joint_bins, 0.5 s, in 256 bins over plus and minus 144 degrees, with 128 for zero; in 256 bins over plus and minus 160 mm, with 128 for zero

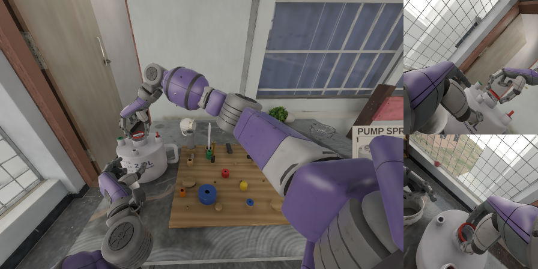R joints 123 43 -69 61 101 -76 -37, 663 -239 180, 0 0 -100, 59 81 0, 41, tips 15 18 125, 24 73 126, 6 74 125, -10 43 56. L joints 87 11 -83 106 -35 -75 158, 560 -159 148, 61 -78 -13, -79 -59 -19, 41, tips 15 -8 125, 15 -86 126, 6 -44 75, -10 -40 66. Torso joints 287. Base. Head -48 31. Camera 182 -67 442, 58 -64 -51, -74 -67 0

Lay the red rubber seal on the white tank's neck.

127 127 128 127 128 128 127 69 128 128 128 128 128 128 128 128 128 128 128 128 128 128 128 128 128 128 128 109 128 128 128 128 128 128 128 128 128 128 128 128 128 128 128 128 128 128
